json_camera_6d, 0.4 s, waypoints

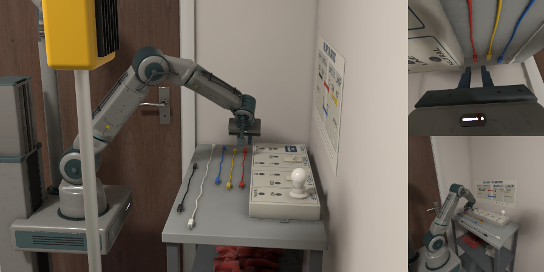R 150 15 1900, 7 49 87, -99 -4 11, 23. Base. Camera 1482, 0 -96 -29
{"arm": {"position": [0.150, 0.015, 1.900], "rotation": [-0.085, 0.872, -0.483, -0.994, -0.039, 0.105], "gripper": 0.023}, "base": [0.000, 0.000, 0.000]}

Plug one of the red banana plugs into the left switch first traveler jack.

{"arm": {"position": [0.150, 0.020, 1.907], "rotation": [-0.083, 0.872, -0.483, -0.994, -0.036, 0.106], "gripper": 0.023}, "base": [0.000, 0.000, 0.000]}
